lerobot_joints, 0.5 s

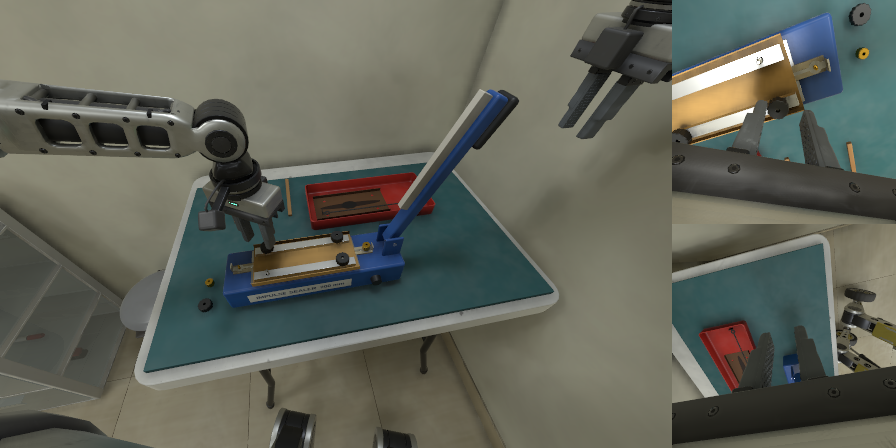R joints 120 38 -113 67 -67 96 -84, 532 -284 323, 0 0 -100, -94 -34 0, 24. L joints 102 51 -110 116 91 -76 -129, 395 202 134, 1 0 -100, 21 98 0, 37. Torso joints 361. Base. Head 9 47. Camera 119 12 494, 67 11 -73, 16 -99 0
{"right_j1.pos": 120.2, "right_j2.pos": 38.0, "right_j3.pos": -112.7, "right_j4.pos": 67.0, "right_j5.pos": -67.2, "right_j6.pos": 96.4, "right_j7.pos": -84.4, "right_grip.pos": 22, "left_j1.pos": 101.6, "left_j2.pos": 51.4, "left_j3.pos": -110.5, "left_j4.pos": 115.8, "left_j5.pos": 91.4, "left_j6.pos": -76.4, "left_j7.pos": -129.4, "left_grip.pos": 33, "t1.pos": 361.3, "forward.pos": 0.0, "left.pos": 0.0, "turn_left.pos": 0.0, "pan.pos": 9.1, "tilt.pos": 46.9}

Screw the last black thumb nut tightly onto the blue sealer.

{"right_j1.pos": 119.9, "right_j2.pos": 38.2, "right_j3.pos": -112.8, "right_j4.pos": 67.5, "right_j5.pos": -67.4, "right_j6.pos": 95.8, "right_j7.pos": -84.2, "right_grip.pos": 22, "left_j1.pos": 103.3, "left_j2.pos": 64.3, "left_j3.pos": -112.4, "left_j4.pos": 124.7, "left_j5.pos": 88.8, "left_j6.pos": -78.6, "left_j7.pos": -77.4, "left_grip.pos": 33, "t1.pos": 365.4, "forward.pos": 0.0, "left.pos": 0.1, "turn_left.pos": 0.0, "pan.pos": 9.0, "tilt.pos": 46.8}
